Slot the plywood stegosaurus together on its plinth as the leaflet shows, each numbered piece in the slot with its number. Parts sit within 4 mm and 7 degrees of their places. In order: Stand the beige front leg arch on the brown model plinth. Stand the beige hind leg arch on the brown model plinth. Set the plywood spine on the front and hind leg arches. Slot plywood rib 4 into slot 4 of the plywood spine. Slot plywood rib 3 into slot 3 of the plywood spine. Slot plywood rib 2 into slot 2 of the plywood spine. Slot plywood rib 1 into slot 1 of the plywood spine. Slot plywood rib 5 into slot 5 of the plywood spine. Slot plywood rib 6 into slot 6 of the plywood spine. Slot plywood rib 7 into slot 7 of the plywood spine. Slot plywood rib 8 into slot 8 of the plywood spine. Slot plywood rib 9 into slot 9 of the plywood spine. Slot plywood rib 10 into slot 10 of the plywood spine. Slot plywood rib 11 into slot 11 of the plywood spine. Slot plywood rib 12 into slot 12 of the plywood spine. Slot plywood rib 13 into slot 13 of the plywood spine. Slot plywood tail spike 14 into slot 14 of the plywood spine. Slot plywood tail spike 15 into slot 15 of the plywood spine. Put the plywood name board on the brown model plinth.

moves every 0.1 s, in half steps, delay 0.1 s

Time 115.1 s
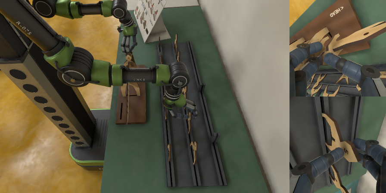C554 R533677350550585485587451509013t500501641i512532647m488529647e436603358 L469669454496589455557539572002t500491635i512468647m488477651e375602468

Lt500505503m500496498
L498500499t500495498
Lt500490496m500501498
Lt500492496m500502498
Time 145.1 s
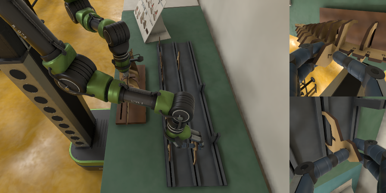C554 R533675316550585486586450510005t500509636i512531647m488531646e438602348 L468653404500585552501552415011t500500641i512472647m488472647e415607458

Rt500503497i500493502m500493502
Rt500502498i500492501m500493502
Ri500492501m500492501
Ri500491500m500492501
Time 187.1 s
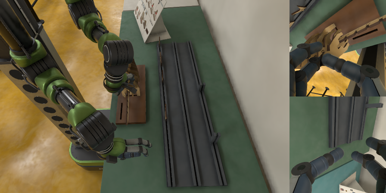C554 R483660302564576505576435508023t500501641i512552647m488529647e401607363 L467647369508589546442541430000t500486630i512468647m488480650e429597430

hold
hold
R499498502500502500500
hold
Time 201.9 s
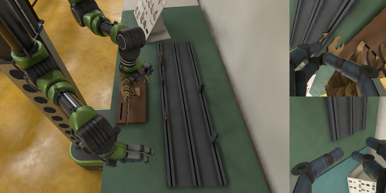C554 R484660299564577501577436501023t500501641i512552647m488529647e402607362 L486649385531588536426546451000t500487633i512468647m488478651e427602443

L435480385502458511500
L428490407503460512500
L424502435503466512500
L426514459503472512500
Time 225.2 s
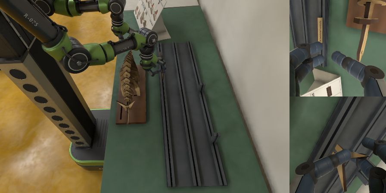C554 R507682424545588517566455560006t500511634i512546647m488521650e428603374 L473663462550587500413550499013t500499640i512468647m488471647e374601470

R459398416502456514500 L547522501
R448400400502446514500 L549522502
R438404390503440512500 L549524502
R429412383501436508500 L550524503
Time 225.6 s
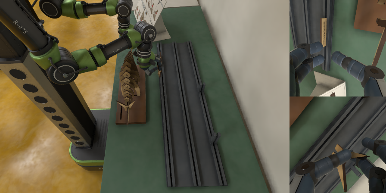C554 R500665410532590528552458574006t500511634i512546647m488521651e419606364 L481667463550587500413550499013t500499640i512468647m488471647e382604469

R419420378502434504500 L550526503
R412430375502432501500 L550526503
R409438372502428497500 L549526505
R407448371502426494500 L549526505
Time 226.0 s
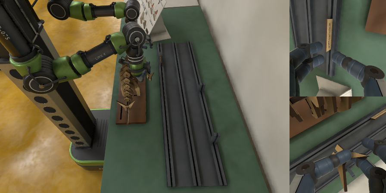C554 R485651388515590541518457588005t500512634i512546647m488521651e399607354 L491672464549587500413549499013t500499640i512468647m488471647e393606468

R408458370502426494500 L549528505
R414474372500428493500 L548528504
R422490375502428491500 L545530504
R439512385502430491500 L543530503
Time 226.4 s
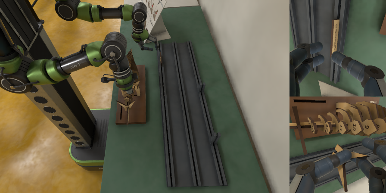C554 R473646370502589546484455588005t500512633i512546647m488521651e386605355 L498677464550587500413550499013t500499640i512468647m488471647e400607467

R457532394502434491500 L540532503
R480552411500442493500 L535534504
R496566429500452493500 L528536503
R503566457499470494500 L517540501
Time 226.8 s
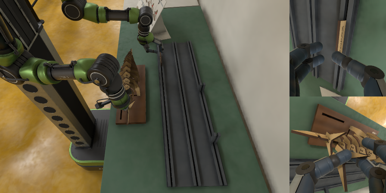C554 R466651353489588546452454575005t500512633i512546647m488521651e381604363 L505682465550587500413550499013t500499640i512468647m488471647e407607467

R502556481 L507540500
R498536496498494499500 L500530500
hold
hold
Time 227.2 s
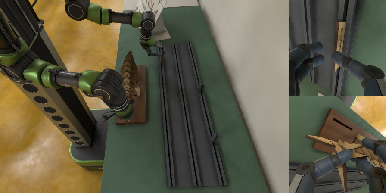C554 R467660349485588545444455569005t500512633i512546647m488521651e384604365 L507688465550587500413550499013t500499640i512468647m488471647e411607467

hold
hold
hold
R499502502499502502500 L500500500
R499506502498506503500 L500506500500500497500
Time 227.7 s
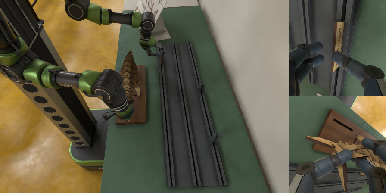C554 R467660349485588545443455569005t500512633i512546647m488521651e384604365 L507689465550587500413550499013t500499640i512468647m488471647e411607467

R498510503496508505500 L500510500
R498512503496506505500 L499512502
R498514503 L499512502
R499514502 L499512502
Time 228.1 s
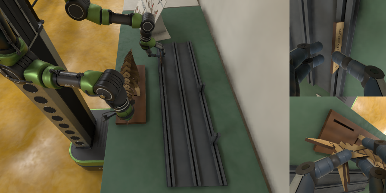C554 R467662350485589544447455572005t500512633i512546647m488521651e384604364 L507690465550586500414550499013t500499640i512468647m488471647e412607467

R499514502 L500512500
R497514500 L497510500
R497514500 L497512500
R497514500 L497512500
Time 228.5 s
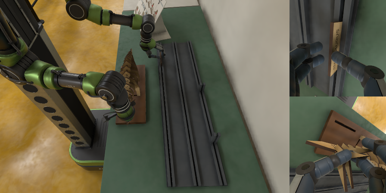C554 R467664350484589543448455572005t500512633i512546647m488521651e384604364 L507692465551586500414551499013t500499640i512468647m488471647e412607467

R497514500 L498512499
R498514499 L500510500
R498514499 L498510499
R498514499 L497510500
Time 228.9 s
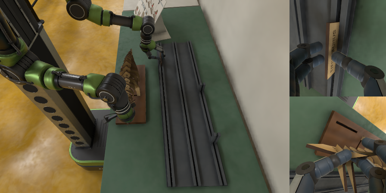C554 R467667350484589543448455572005t500512633i512546647m488521651e384604364 L507695465551586500414551499013t500499640i512468647m488471647e413607467

R497514500 L497512500
hold
hold
R499502502 L497502500
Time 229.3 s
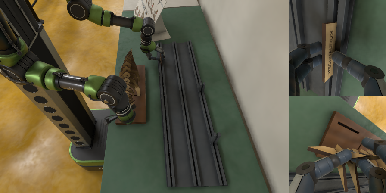C554 R467669350484589543447455572005t500512633i512546647m488521651e384604364 L507697465551586500414551499013t500499640i512468647m488471647e414607467

hold
Lt500500501
hold
Rt500491506m500507500 Lt500501502
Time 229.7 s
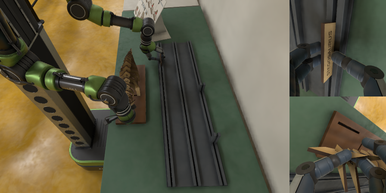C554 R467669350484589543447455572005t500512633i512546647m488522651e384604364 L507697465551586500414551499012t500498640i512468647m488471647e414607467

Rt500485510m500511500 Lt500503502
Rt500480512m500511500 Lt500504502
Rt500490506m500508499 Lt500505502
Rt500501499m500500499 Lt500506502
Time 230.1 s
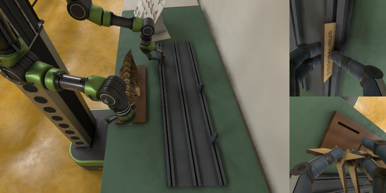C554 R467669350484589543447455572025t500497643i512546647m488531651e384604364 L507697465551586500414551499012t500498641i512468647m488471647e414607467

Rt500511493m500497499
Rt500512492
Rt500506496 Lt500505502
Rt500501500m500499499
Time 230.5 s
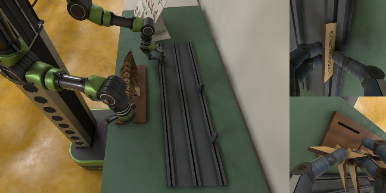C554 R467669350484589543447455572015t500506637i512546647m488529650e384604364 L507697465551586500414551499013t500499640i512468647m488471647e414607467

Rt500498502m500500498 Lt500504502
Lt500503502
Rm500501498
Rt500499500 Lt500502502
Lt500501502
Li500503500m500503500
Lt500501501i500508502m500507502
Lt500489491i500507502m500507502
Lt500488490i500508501m500508501
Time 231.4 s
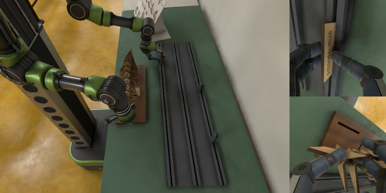C554 R467669350484589543447455572017t500504638i512546647m488529647e384604364 L507697465551586500414551499010t500498641i512470647m488473647e414607467

L500500500i500510500m500510500
Lt500494495i500511499m500512499
Li500511499
Lt500497498i500512498m500510498
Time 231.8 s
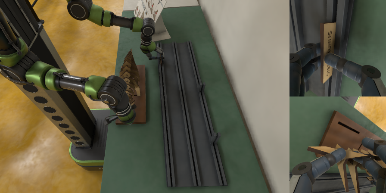C554 R467669350484589543448455572017t500504638i512546647m488529647e384604364 L507697465551586500414551499000t500489633i512476649m488477650e414607467

hold
hold
R498484499 L497486500m500509498
R498466499 L497470500
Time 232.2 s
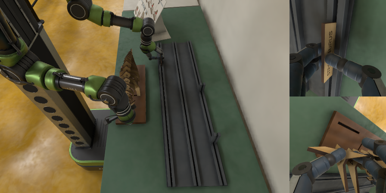C554 R467669350484589543448455572017t500504638i512546647m488529647e384604364 L507697465551586500414551499000t500490633i512477650m488477650e414607467

R498444499 L497450500
R497430498500502500500 L495434496
R499426492500512500500 L484416485
R500430487501522498500 L469404469500498497500
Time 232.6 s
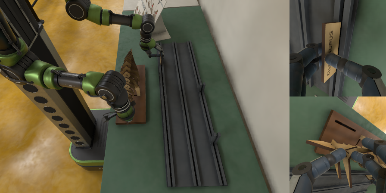C554 R467662350484589543448455573017t500504638i512546647m488529647e384604364 L507690465550586500414550499000t500490634i512478650m488478650e411607467

R500436480501534498500 L452396451498498496500
R499442474501544496500 L437390437498498493500
R499446469501550496500 L427386427496498492500
R498450466501556496500 L419386421494498491500
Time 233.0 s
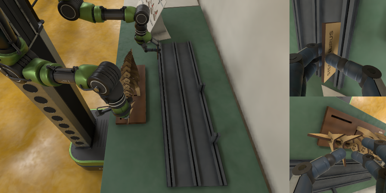C554 R468650346495589546463456582017t500504638i512546647m488529647e384604366 L499672457552585500415552498000t500490634i512478650m488478650e398607469

R500454464501558496500 L414388414494498491500
R498458463501560496500 L411390412494498491500
R498460463501562496500 L408394410496498492500
R498460463502562497500 L408400407495500494500
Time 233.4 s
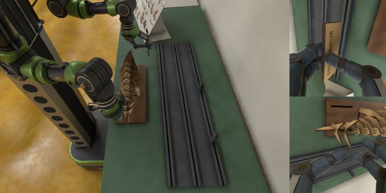C554 R468643341511588545487456589017t500504638i512546647m488529647e384604368 L487655445556583499417556496000t500490634i512478650m488478650e389605473

R496462462504562495500 L406408403495500494500
R496464462504562495500 L405420400495500494500
R495466461505560496500 L406440398
R494468462505560496500 L409462398
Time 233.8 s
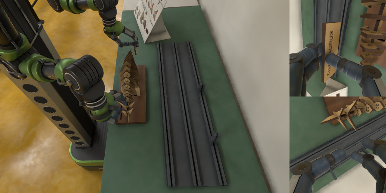C554 R468637335529587540517454587017t500504638i512546647m488529647e384604370 L472640429560580498420560494000t500490634i512478650m488478650e388604483

R494470462505560496500 L416494396500500500500
R492472464505558496500 L422524395502500504500
R492476464508558496500 L430556394505500506500
R490478464509558494500 L437580394506500509500
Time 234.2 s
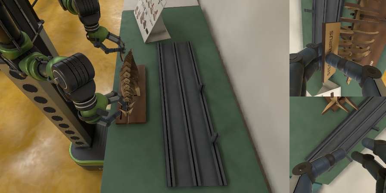C554 R468631328544585529548451573017t500504638i512546647m488529647e386604373 L457638410560580499420560494000t500490634i512478650m488478650e399606483

R490486464509558494500 L445604398506502509500
R488492466509556494500 L452618398504502511500
R490502464510556493500 L463630404504502511500
R491512466512554494500 L472634408504502511500
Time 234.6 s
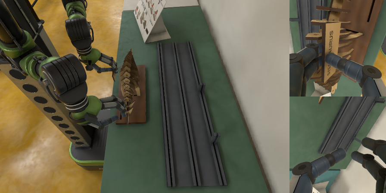C554 R467629322554582518565446554017t500504638i512546647m488529647e387604374 L449652395557582502418557497000t500490634i512478650m488478650e405607475

R495528464515552494500 L486632416503502510500
R499542459516550492500 L503626424503504510500
R506554456518546493500 L523614437501504508500
R508562456518542493500 L536602450501504508500
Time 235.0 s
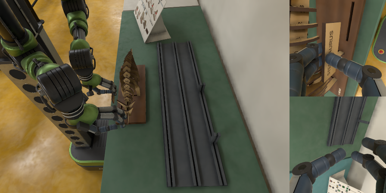C554 R466634314561579506576439524017t500504638i512546647m488529647e390604376 L447676379552585504415552500000t500490634i512478650m488478650e410607457

R512562458516534495500 L530582467
R511554466514528495500 L517562485
R507536478510518497500 L505538496
hold
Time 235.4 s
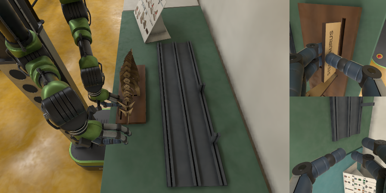C554 R468643308564577502576436505017t500504638i512546647m488529647e393605374 L451688374550587505413550501000t500490634i512478650m488478650e413606450

hold
hold
hold
hold
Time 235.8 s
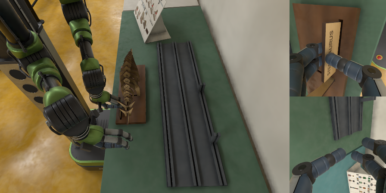C554 R469645307565576501576435501017t500504638i512546647m488529647e394605374 L451691374550587504413550501000t500490634i512478650m488478650e413605449

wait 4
L499502502
L499506502499500494500
L502510501499500492500
L500514503
